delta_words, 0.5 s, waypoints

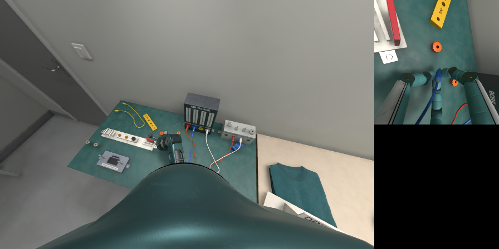R -134 759 388, -4 77 63, 84 -32 44, 6, tips 0 -9 150, 16 9 150, -6 3 149. Base. Camera 1598, 0 83 55, 100 0 0

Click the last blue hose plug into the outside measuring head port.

R up 22 near 1 tipaway 7 close 6t500513493i482488489m513492491 B500500500
